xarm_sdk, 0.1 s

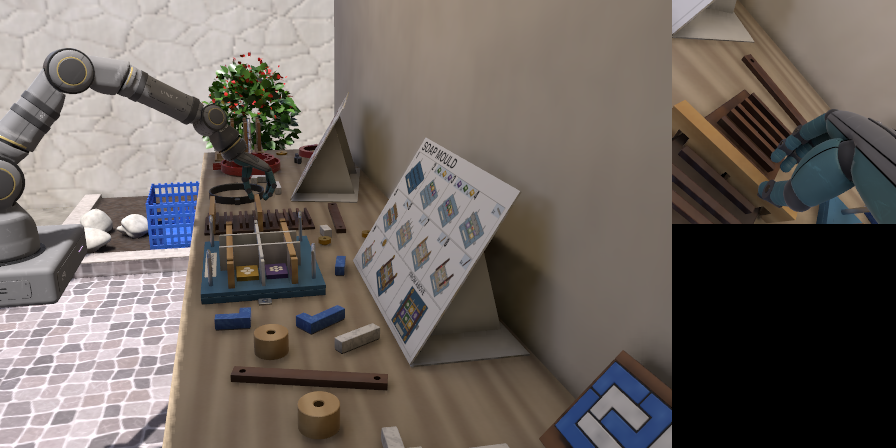R 590 184 85, 0 0 -100, 100 0 0, 21, tips 13 23 105, 18 56 106, 4 56 106. Base. Camera 531 -1267 490, 16 93 -32, 98 -17 0
arm.set_servo_cartesian([590.2, 183.9, 84.7, -179.9, 0.2, 90.2])
arm.set_gripper_position(218)
arm.move_thumb(12.6, 22.6, 104.8)
arm.move_index(17.9, 56.0, 105.8)
arm.move_middle(3.7, 55.7, 105.7)
base.move(0.0, 0.0, 0.0)

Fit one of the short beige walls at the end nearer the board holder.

arm.set_servo_cartesian([589.8, 184.0, 56.6, -180.0, 0.2, 90.2])
arm.set_gripper_position(226)
arm.move_thumb(12.7, 22.5, 104.8)
arm.move_index(17.9, 55.9, 105.8)
arm.move_middle(3.8, 56.0, 105.7)
base.move(0.1, 0.0, 0.0)
